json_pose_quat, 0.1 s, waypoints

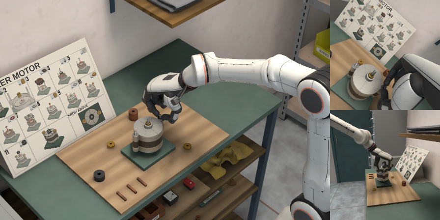R 640 -69 126, 2 0 -100, 100 0 2, 0, tips 24 51 155, 26 82 157, 9 62 95, -14 59 85, -31 58 77. Camera -165 944 1325, 46 -59 -67, -78 -63 2
{"arm": {"position": [0.640, -0.069, 0.126], "rotation": [0.008, 0.707, 0.707, 0.005], "gripper": 0.000, "thumb": [0.024, 0.051, 0.155], "index": [0.026, 0.082, 0.157], "middle": [0.009, 0.062, 0.095], "ring": [-0.014, 0.059, 0.085], "little": [-0.031, 0.058, 0.077]}}

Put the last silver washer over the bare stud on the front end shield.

{"arm": {"rotation": [0.005, 0.703, 0.711, 0.004], "gripper": 0.003, "thumb": [0.024, 0.049, 0.155], "index": [0.026, 0.084, 0.157], "little": [-0.030, 0.058, 0.077]}}
